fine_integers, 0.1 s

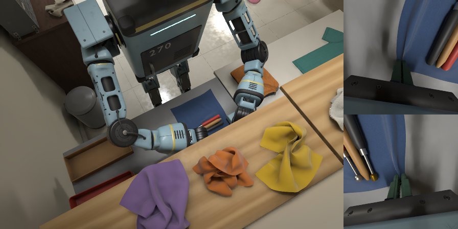R 440 -68 13, 0 0 -100, 100 1 0, 6. L 448 136 13, 0 1 -100, -100 -1 0, 2. Base. Camera 610 -234 1045, -35 13 -93, 47 88 -6
43983,-6843,1346,-22129,-22296,7,624,44840,13590,1345,-22240,22107,45,206,0,0,0

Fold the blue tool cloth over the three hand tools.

44018,-6940,1044,-22128,-22312,37,548,44824,13682,1042,-22249,22110,110,336,-19,-1,0
